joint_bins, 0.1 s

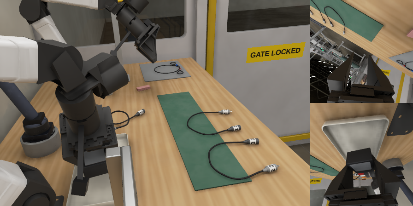R joints 33 -36 142 60 67 -60, 173 -187 917, -2 45 -89, -99 -11 -3, 55. L joints 2 -21 124 34 76 17, 366 237 1005, 66 -27 -71, -2 93 -37, 42. Camera 257 -609 1255, 11 89 -45, 99 -15 -6

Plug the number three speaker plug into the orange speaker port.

126 135 128 127 128 122 172 128 128 128 128 128 128 144
